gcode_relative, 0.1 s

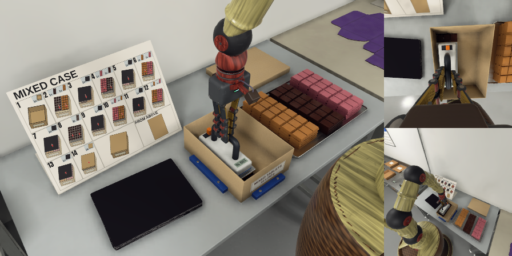R 463 84 145, -1 0 -100, 0 -100 0, 17. Base. Camera -6 545 778, 58 -43 -69, -60 -80 -1

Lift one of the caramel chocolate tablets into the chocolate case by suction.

G91 G1 X0.6 Y-3.1 Z16.3 A0.0 B0.0 C0.0 S9.3
